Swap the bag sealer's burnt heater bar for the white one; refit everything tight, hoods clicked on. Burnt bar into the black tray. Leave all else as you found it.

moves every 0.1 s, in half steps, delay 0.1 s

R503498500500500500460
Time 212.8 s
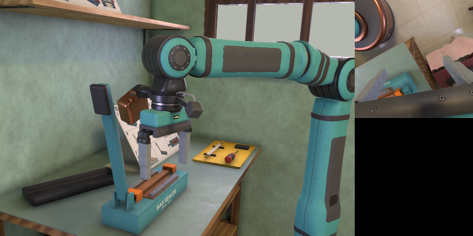C512 R494563414500600500438500422110

R510498508500498500460
R520500522500492500460
R543502551500484500479
R563504580500476500500
R582504604500468500500
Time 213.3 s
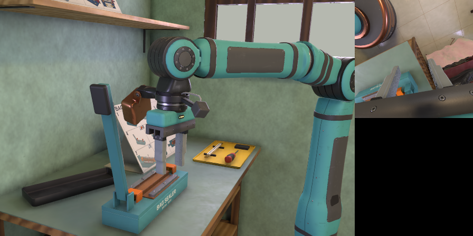C512 R498564419501600500442500418055

R591506617501464502500
R592508621501462502500
R587512625501462502500
R576516630500462500500
R563522636502462499500
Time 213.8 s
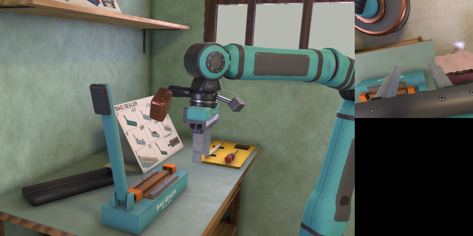C512 R517566445500600500467500406055

R551526640502462499500
R541530639503462500500
R535530637503464500500
R532530634503466500500
R532528629503466500500
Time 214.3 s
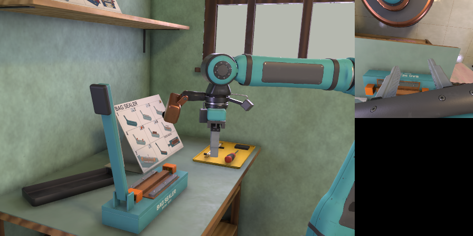C512 R527572475500600499495499400055

R531528625503468500500
R530526623503468500500
R530528623503468500500
R530528623503468500500
R530528623504468499500
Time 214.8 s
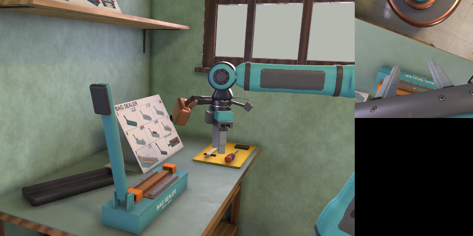C512 R534579503500600499520499402055

R529528626504468499500
R530528630504466499500
R531528635502466499500
R533530638502464499500
R534532642502464499500
